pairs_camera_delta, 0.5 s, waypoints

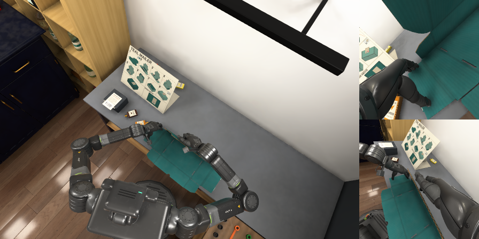R 29 159 1166, -40 49 77, -11 -86 49, 0, tips 64 96 80, 23 80 105, 5 84 111, -13 78 106, -32 69 91. L -170 96 1429, -3 42 91, -76 58 -29, 96, tips 15 9 123, 21 -106 124, 4 -107 125, -13 -107 122, -28 -104 102. Base. Camera 1374, 8 -40 -91

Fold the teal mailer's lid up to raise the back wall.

R: position x=-14 y=+84 z=+45 rotation rx=-6.5 ry=-2.6 rz=-7.5 thumb thumb_x=+1 thumb_y=+0 thumb_z=+0 index index_x=+0 index_y=+0 index_z=+1 middle middle_x=+0 middle_y=+0 middle_z=+0 ring ring_x=+0 ring_y=+0 ring_z=+0 little little_x=+0 little_y=+0 little_z=+0 | L: position x=-1 y=+2 z=+3 rotation rx=-0.1 ry=-0.3 rz=+0.4 thumb thumb_x=+1 thumb_y=-2 thumb_z=+1 middle middle_x=+0 middle_y=+3 middle_z=+1 | base forward=+0 left=+0 turn_left=+0.0
